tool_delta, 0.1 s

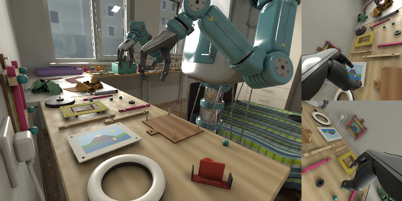R -128 75 826, 0 100 0, -61 0 -79, 28, tips 15 17 124, 15 76 126, 6 44 74. L 11 76 492, 1 100 0, 99 -1 -13, 28, tips 15 -17 124, 15 -77 126, 6 -44 74. Base. Camera 275, 1 30 95, 100 -4 0

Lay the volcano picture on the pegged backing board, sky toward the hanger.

R500501527501500500499t500500500i500500499m500499501 L500500527500500500499t500500500i500501499m500500500 B500500500
